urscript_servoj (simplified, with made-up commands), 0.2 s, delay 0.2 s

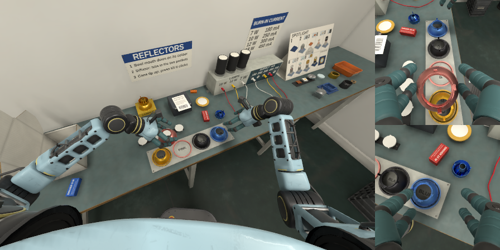R joints 17 15 -4 98 38 -90 52, 541 -189 921, 34 40 -85, 76 -65 0, 74, tips 19 -45 131, 19 45 131, -19 45 131, -19 -45 131. L joints 13 52 -30 126 67 -62 68, 423 103 968, 28 -62 -74, -91 -40 -1, 64, tips 19 40 131, 19 -40 131, -19 -41 131, -19 41 131. Torso joints 766. Base. Camera 126 5 1456, 58 4 -82, 7 -100 0
right: servoj([0.3019, 0.2564, -0.0741, 1.7151, 0.6604, -1.5632, 0.9051])
right: rq_move(87)
right: set_thumb([0.019, -0.045, 0.131])
right: set_index([0.019, 0.045, 0.131])
right: set_middle([-0.019, 0.045, 0.131])
right: set_ring([-0.019, -0.045, 0.131])
left: servoj([0.2343, 0.9024, -0.5237, 2.2009, 1.1664, -1.0769, 1.1917])
left: rq_move(109)
left: set_thumb([0.019, 0.040, 0.131])
left: set_index([0.019, -0.040, 0.131])
left: set_middle([-0.019, -0.041, 0.131])
left: set_ring([-0.019, 0.041, 0.131])
set_torso([0.766])
set_base([0.000, 0.000, 0.0000])

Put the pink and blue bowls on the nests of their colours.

right: servoj([0.3015, 0.2564, -0.0733, 1.7148, 0.6620, -1.5632, 0.9041])
right: rq_move(86)
left: servoj([0.3343, 0.6401, -0.7692, 1.9418, 0.9030, -1.1174, 1.1879])
left: rq_move(108)
left: set_thumb([0.019, 0.041, 0.131])
left: set_middle([-0.019, 0.000, 0.120])
left: set_ring([-0.019, 0.000, 0.120])
set_base([0.000, 0.000, -0.0001])
